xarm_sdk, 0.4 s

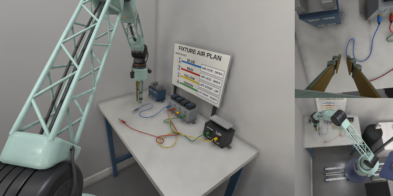R 672 -593 914, 1 4 -100, -96 26 0, 27. Camera -235 -86 1485, 74 -47 -48, -54 -84 0
arm.set_servo_cartesian([671.6, -593.2, 913.8, 180.0, 2.1, -105.3])
arm.set_gripper_position(130)

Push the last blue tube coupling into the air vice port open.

arm.set_servo_cartesian([669.7, -589.2, 913.6, 180.1, 2.2, -101.0])
